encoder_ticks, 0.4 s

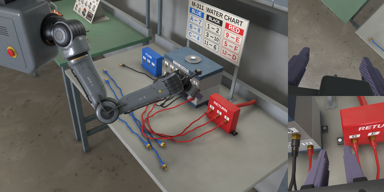R joints -15 29 59 98 -63 -43 -127, 358 -702 940, 61 -32 -72, -47 -88 0, 29. L joints 143 -3 132 71 78 61 -144, 535 396 1315, 0 0 -100, 0 -100 0, 94. Torso joints 463. Base. Camera -764 -975 1771, 72 36 -59, 44 -90 -1
1877,2377,2718,3163,1326,1558,602,29,3673,2015,3554,2859,2934,2742,409,94,463,0,0,2048

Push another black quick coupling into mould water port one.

1909,2379,2608,3305,1246,1503,759,52,3672,2014,3553,2861,2934,2740,409,94,463,0,0,2048
